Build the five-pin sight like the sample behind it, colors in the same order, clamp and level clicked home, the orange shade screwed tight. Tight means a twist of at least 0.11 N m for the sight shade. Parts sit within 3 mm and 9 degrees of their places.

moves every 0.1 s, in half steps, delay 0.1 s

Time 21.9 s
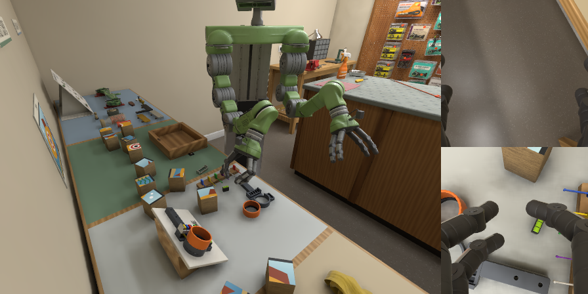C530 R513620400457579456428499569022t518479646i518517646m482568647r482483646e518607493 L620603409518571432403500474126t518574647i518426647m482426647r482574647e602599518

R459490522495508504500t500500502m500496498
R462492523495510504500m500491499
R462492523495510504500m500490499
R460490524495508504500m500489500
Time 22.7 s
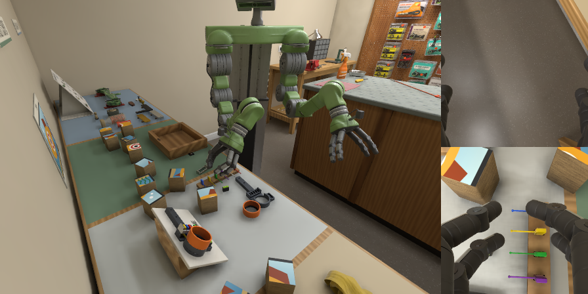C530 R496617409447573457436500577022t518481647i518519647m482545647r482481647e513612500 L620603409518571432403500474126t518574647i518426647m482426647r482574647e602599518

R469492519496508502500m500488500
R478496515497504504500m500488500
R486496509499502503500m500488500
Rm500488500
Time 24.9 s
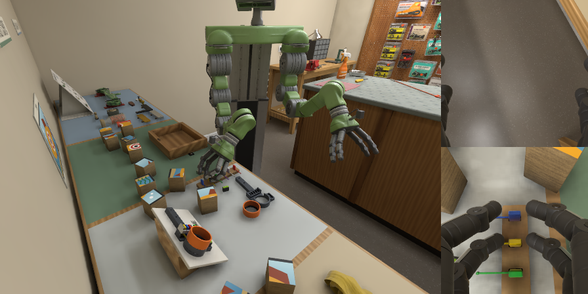C530 R488627413443571458441500581022t518481647i518519647m482519647r482481647e509618506 L620603409518571432403500474126t518574647i518426647m482426647r482574647e602599518

R499498503
Rm500491500r500509500
Rm500480492r500520492
Rm500480492r500520492
Rm500481491r500519491
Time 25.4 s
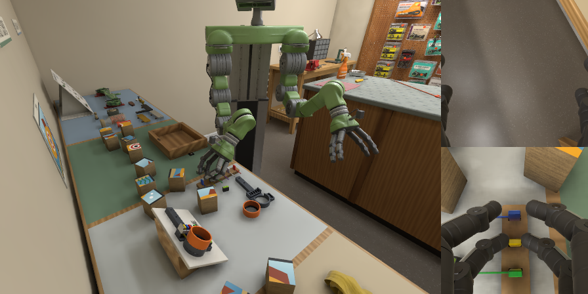C530 R488627413443571458441500581022t518481647i518519647m482513645r482488646e509618507 L620603409518571432403500474126t518574647i518426647m482426647r482574647e602599518

Rm500481491r500519491
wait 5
R499484503
R504468500
R531464485500504500500
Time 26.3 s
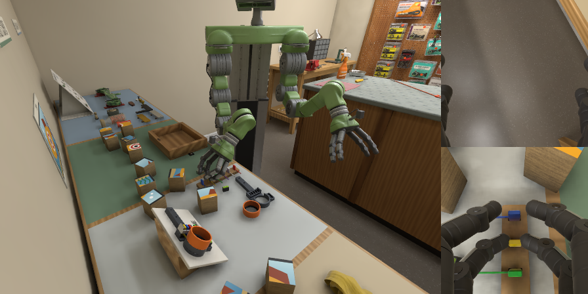C530 R488626413443571458441500580022t518481647i518519647m482512645r482488646e509617506 L620603409518571432403500474126t518574647i518426647m482426647r482574647e602599518

R561474470500506500500
R585484459500506500500
R594496455500506500500
R595498454499506498500
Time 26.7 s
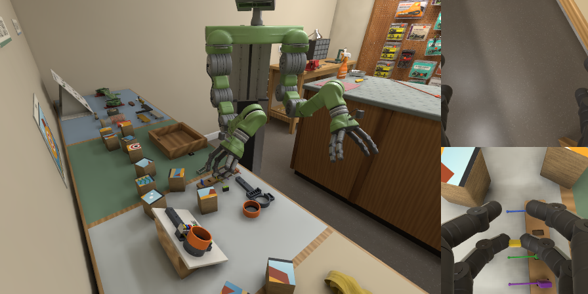C530 R501621406441571461444499583022t518481647i518519647m482512645r482488646e518609496 L620603409518571432403500474126t518574647i518426647m482426647r482574647e602599518

R594500455499506498500
R590502457499506498500
R583504460499506498500
R552510475
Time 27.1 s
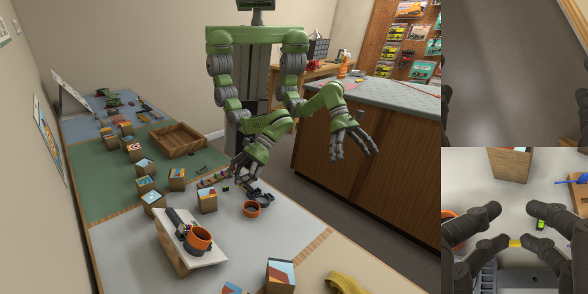C530 R518621398439571464448499585022t518481647i518519647m482512645r482488646e526600488 L620603409518570432403500474126t518574647i518426647m482426647r482574647e602599518

R521516492
R501514502
hold
hold
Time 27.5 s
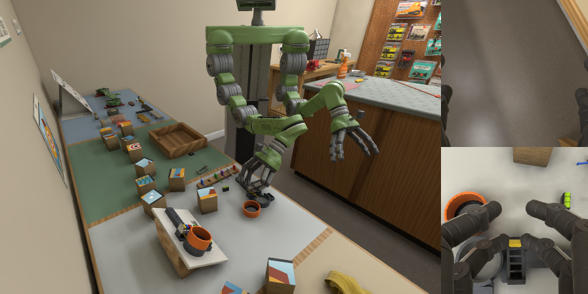C530 R525624394439571464449500586022t518481647i518519647m482512645r482488646e530596485 L620603409518571432403500474126t518574647i518426647m482426647r482574647e602599518

R496500502500500500500
hold
hold
R499500503
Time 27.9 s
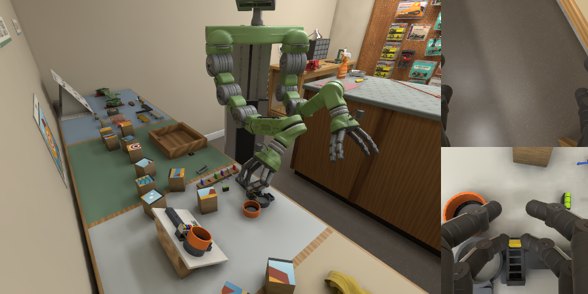C530 R525624394439571464449500586022t518481647i518519647m482512645r482488646e530596484 L620603409518571432403500474126t518574647i518426647m482426647r482574647e602599518

R499504503
R499508503500498500500
R499508503
R498508501
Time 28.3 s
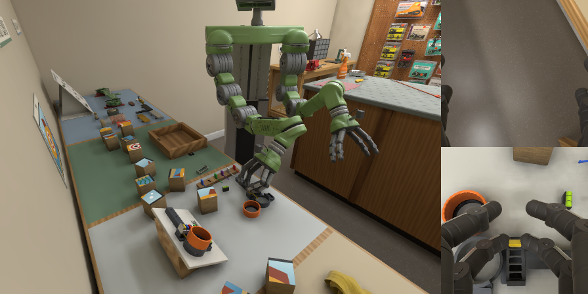C530 R525625394439571464449500586022t518481647i518519647m482512645r482488646e530597485 L620603409518571432403500474126t518574647i518426647m482426647r482574647e602599518

R498508501
R499508503
hold
R497502504
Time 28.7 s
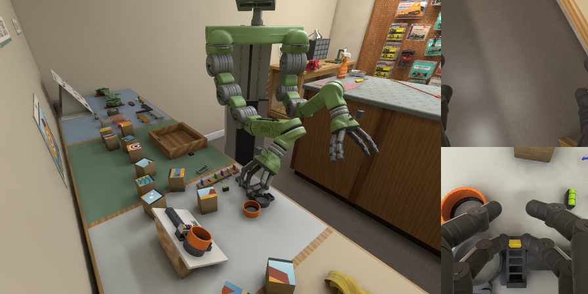C530 R525627394439571464448500586022t518481647i518519647m482512645r482488646e530597485 L620603409518571432403500474126t518574647i518426647m482426647r482574647e602599518

hold
hold
R499498503
hold
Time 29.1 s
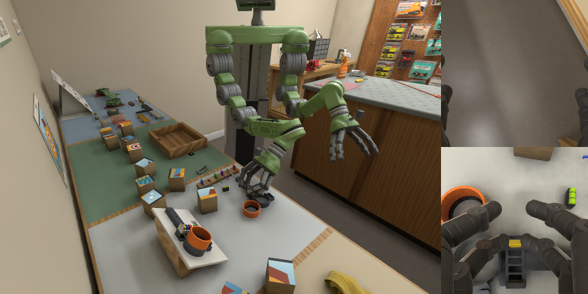C530 R525628394440571464448500586022t518481647i518519647m482512645r482488646e530598485 L620603409518571432403500474126t518574647i518426647m482426647r482574647e602599518

Rm500511499r500490500
Rm500509498r500490499
Rm500509498r500491498
Rm500508500r500493500
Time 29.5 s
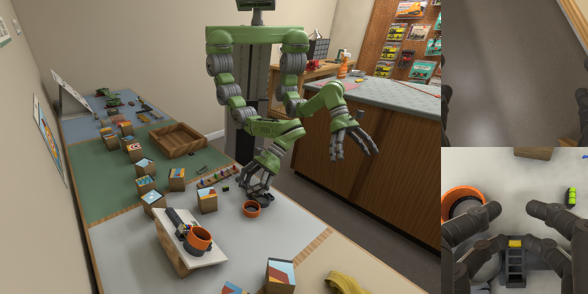C530 R525628394440571464448500586022t518481647i518519647m482517644r482483645e530598485 L620603409518571432403500474126t518574647i518426647m482426647r482574647e602599518

Rm500502502r500499501
Rm500499503r500501502
hold
Rm500497501r500502501
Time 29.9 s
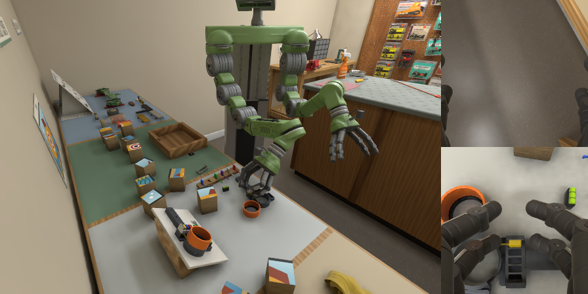C530 R525628394440571464448500586022t518481647i518519647m482522646r482479646e530598485 L620603409518571432403500474126t518574647i518426647m482426647r482574647e602599518

hold
hold
R496482502m500499501
R491468504
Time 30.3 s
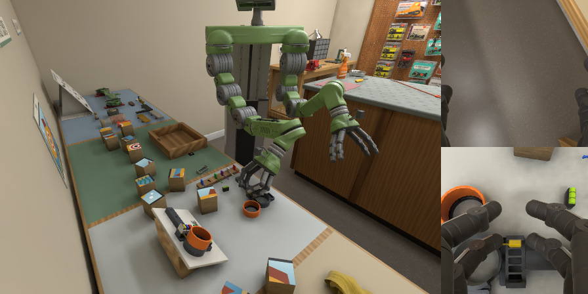C530 R525628394440571464448500586022t518481647i518519647m482520646r482480646e530598485 L620603409518571432403500474126t518574647i518426647m482426647r482574647e602599518

R460468515499498498500r500501500
R426480527500496500500m500499500e460544524 Le501498497
R406490534500496500500
R399496535500496500500
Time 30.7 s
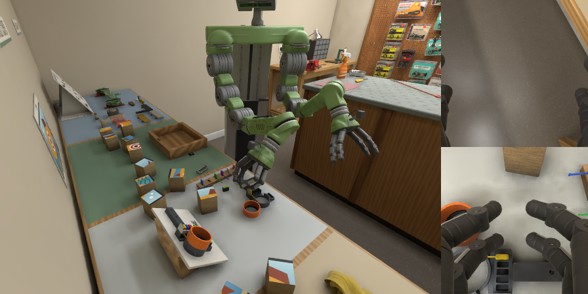C530 R518622396441571463447500585022t518481647i518519647m482519647r482481646e526601488 L620603409518571432403500474126t518574647i518426647m482426647r482574647e602599518

R397498534498494501500
R399500535499494503500
R399500535501496502500
R405500533501496502500
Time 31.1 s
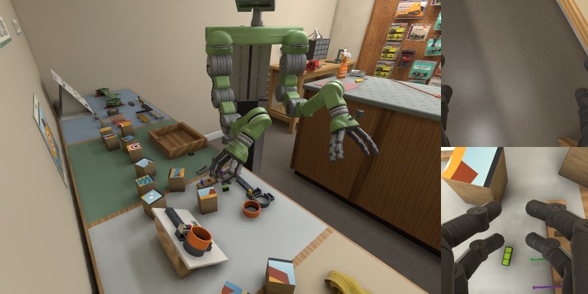C530 R497622403442571459443501582022t518481647i518519647m482519647r482481646e514611496 L620603409518571432403500474126t518574647i518426647m482426647r482574647e602599518

R430510525
R460522515
R484524508500500500500
R495520504
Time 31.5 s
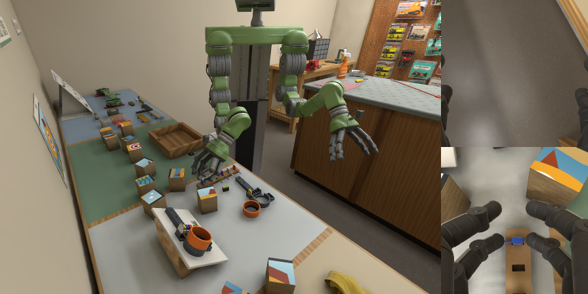C530 R482624408443571458441500581022t518481647i518519647m482519647r482481646e507616502 L620603409518570431403500474126t518574647i518426647m482426647r482574647e602599518

R501510502
hold
hold
hold
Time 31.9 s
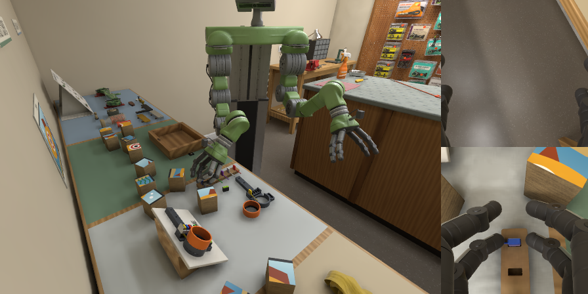C530 R481627408443571458441500581022t518481647i518519647m482519647r482481646e507617503 L620603409518571432403500474126t518574647i518426647m482426647r482574647e602599518

Rm500482494r500517495
Rm500480492r500520492
Rm500481492r500519492
Rm500481491r500519491
Rr500519491
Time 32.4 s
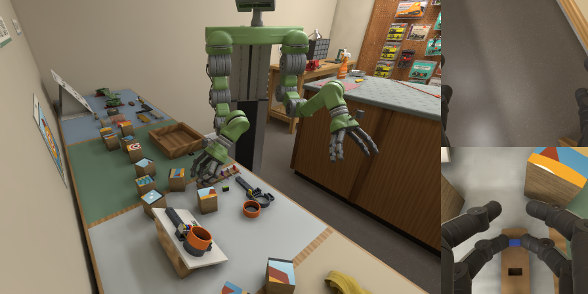C530 R481627408443571458441500581022t518481647i518519647m482512645r482487645e507617503 L620603409518571432403500474126t518574647i518426647m482426647r482574647e602599518

Rm500481491
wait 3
R501482502
R507462501
R532444493500502500500
R561438484500504500500
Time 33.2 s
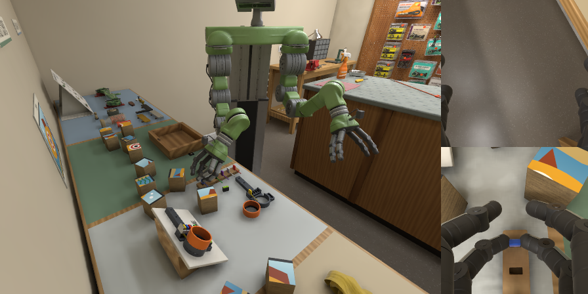C530 R482624408443571458441500581022t518481647i518519647m482512645r482488645e507616502 L620603409518571432403500474126t518574647i518426647m482426647r482574647e602599518

R586444476500504500500
R601458474500506500500
R607478473500506500500
R610490471500506500500
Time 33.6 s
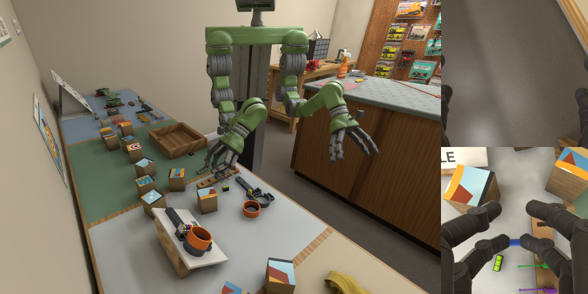C530 R498613404442571460444500583022t518481647i518519647m482512645r482488645e516607493 L620603409518571432403500474126t518574647i518426647m482426647r482574647e602599518

R610498471500506500500
R604504472499504498500
R579536480499504498500
R548564488499504498500
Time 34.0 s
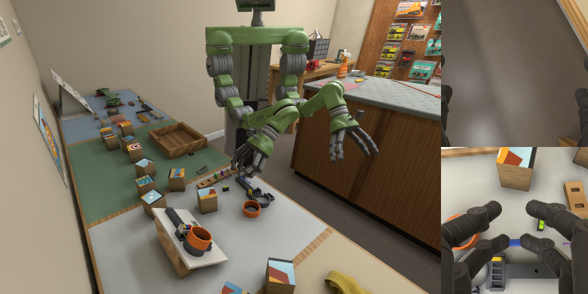C530 R521612397439571463448499585022t518481647i518519647m482512645r482488645e528596486 L620603409518571432403500474126t518574647i518426647m482426647r482574647e602599518

R519564498
R503540501
R497516504
hold
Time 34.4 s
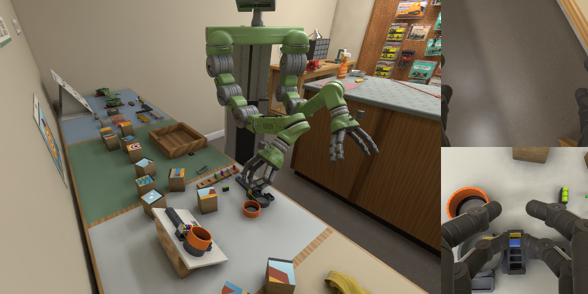C530 R528623395439571465450500586022t518481647i518519647m482512645r482488645e532596485 L620603409518571432403500474126t518574647i518426647m482426647r482574647e602599518

hold
hold
hold
hold
R496498502
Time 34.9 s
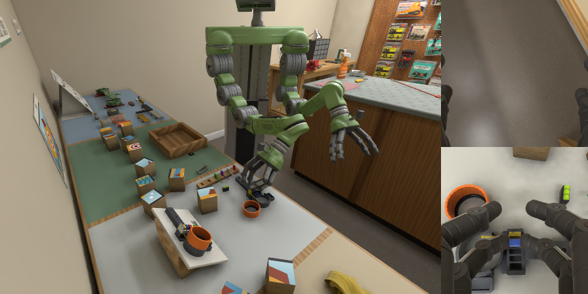C530 R528624395439571464449500586022t518481647i518519647m482512645r482488645e531597485 L620603409518571432403500474126t518574647i518426647m482426647r482574647e602599518

R496498502
R496498502
hold
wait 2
R499500503500502500500
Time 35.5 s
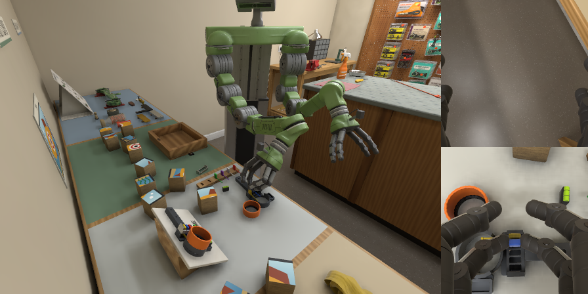C530 R527624395439571464449500586022t518481647i518519647m482512645r482488645e531597485 L620603409518571432403500474126t518574647i518426647m482426647r482574647e602599518

R497500504
R497502504
R497506504
R499508503
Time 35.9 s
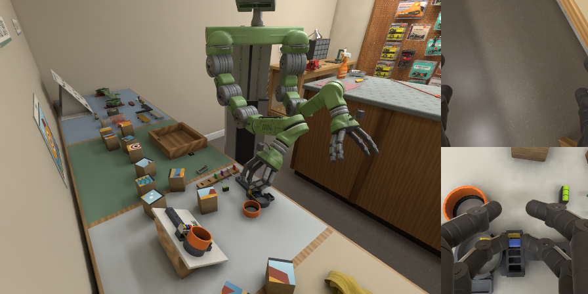C530 R527624395439571465450500587022t518481647i518519647m482512645r482488645e531597485 L620603409518571432403500474126t518574647i518426647m482426647r482574647e602599518

R499508503
R498508501
R498510501
R498508501
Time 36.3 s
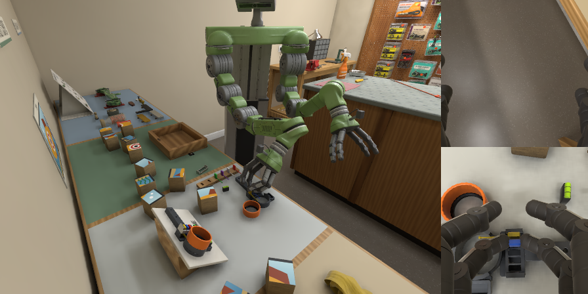C530 R527626395439571465450500587022t518481647i518519647m482512645r482488645e531597485 L620603409518571432403500474126t518574647i518426647m482426647r482574647e602599518

R499502503
hold
hold
hold
